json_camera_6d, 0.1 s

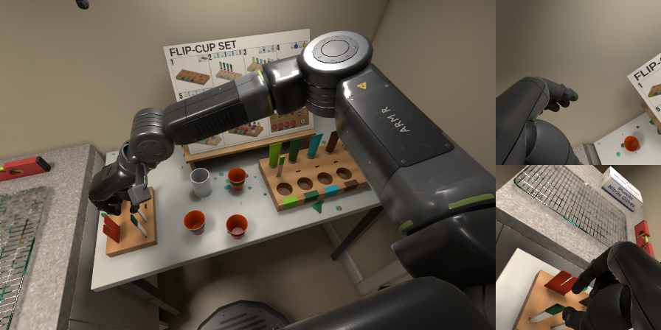R -272 99 503, -7 65 75, -98 10 -18, 8, tips 15 30 124, 16 63 126, 6 44 74, -10 40 65, -21 39 59. L -261 -285 369, 0 64 77, 29 74 -61, 96, tips 15 12 123, 21 -106 124, 4 -106 125, -13 -107 122, -28 -104 102. Base. Head -17 50. Camera 617, 0 -64 -77
{"right": {"position": [-0.272, 0.099, 0.503], "rotation": [0.195, 0.749, -0.633, -0.978, 0.104, -0.179], "gripper": 0.008, "thumb": [0.015, 0.030, 0.124], "index": [0.016, 0.063, 0.126], "middle": [0.006, 0.044, 0.074], "ring": [-0.010, 0.040, 0.065], "little": [-0.021, 0.039, 0.059]}, "left": {"position": [-0.261, -0.285, 0.369], "rotation": [0.956, -0.226, 0.189, 0.294, 0.738, -0.607], "gripper": 0.096, "thumb": [0.015, 0.012, 0.123], "index": [0.021, -0.106, 0.124], "middle": [0.004, -0.106, 0.125], "ring": [-0.013, -0.107, 0.122], "little": [-0.028, -0.104, 0.102]}, "base": [0.000, 0.000, 0.000], "head": [-0.298, 0.872]}

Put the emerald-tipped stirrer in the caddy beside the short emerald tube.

{"right": {"position": [-0.271, 0.105, 0.511], "rotation": [0.195, 0.751, -0.631, -0.978, 0.105, -0.178], "gripper": 0.008, "thumb": [0.015, 0.030, 0.124], "index": [0.015, 0.063, 0.126], "middle": [0.006, 0.043, 0.074], "ring": [-0.010, 0.040, 0.066], "little": [-0.021, 0.039, 0.059]}, "left": {"position": [-0.261, -0.286, 0.369], "rotation": [0.956, -0.224, 0.190, 0.294, 0.738, -0.607], "gripper": 0.096, "thumb": [0.015, 0.012, 0.123], "index": [0.021, -0.106, 0.124], "middle": [0.004, -0.106, 0.125], "ring": [-0.013, -0.107, 0.122], "little": [-0.028, -0.104, 0.102]}, "base": [0.000, 0.000, 0.000], "head": [-0.297, 0.870]}
